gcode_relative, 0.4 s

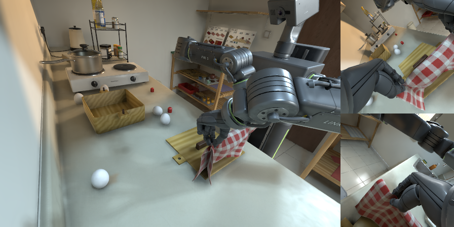R 380 132 126, -1 0 -100, -20 98 1, 0, tips 12 26 103, 19 37 104, 5 36 104, -8 36 47, -18 35 43. L 559 127 128, 0 -2 -100, 1 100 -2, 0, tips 13 -25 104, 20 -37 104, 5 -36 104, -8 -36 47, -18 -35 43. Base. Camera 845 335 403, -50 -70 -52, -84 55 7

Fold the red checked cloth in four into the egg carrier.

T1 G91 G1 X-0.1 Y43.0 Z-35.8
T2 G91 G1 X0.4 Y44.2 Z-36.3
